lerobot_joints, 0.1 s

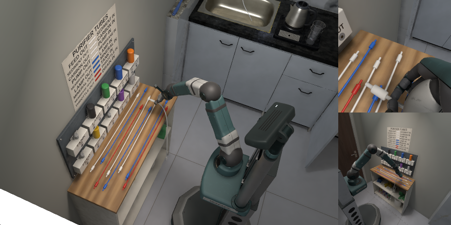R joints 31 35 104 16 73, 584 -276 914, 45 40 -80, 1 -90 -44, 0, tips 18 38 106, 19 53 108, 7 45 63. Torso joints 625. Base. Camera 115 889 2517, 18 -57 -80, -92 -38 6
{"j1.pos": 31.4, "j2.pos": 34.8, "j3.pos": 103.9, "j4.pos": 15.7, "j5.pos": 72.6, "grip.pos": 0, "thumb_x.pos": 18.2, "thumb_y.pos": 38.1, "thumb_z.pos": 106.3, "index_x.pos": 19.0, "index_y.pos": 52.5, "index_z.pos": 107.7, "middle_x.pos": 6.5, "middle_y.pos": 44.6, "middle_z.pos": 62.8, "t1.pos": 624.9, "forward.pos": 0.0, "left.pos": 0.0, "turn_left.pos": 0.0}

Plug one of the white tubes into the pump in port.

{"j1.pos": 30.2, "j2.pos": 43.0, "j3.pos": 91.8, "j4.pos": 19.2, "j5.pos": 72.8, "grip.pos": 0, "thumb_x.pos": 20.3, "thumb_y.pos": 55.8, "thumb_z.pos": 94.5, "index_x.pos": 23.0, "index_y.pos": 36.6, "index_z.pos": 95.9, "middle_x.pos": 6.5, "middle_y.pos": 44.6, "middle_z.pos": 62.9, "t1.pos": 624.9, "forward.pos": -0.1, "left.pos": 0.0, "turn_left.pos": 0.0}
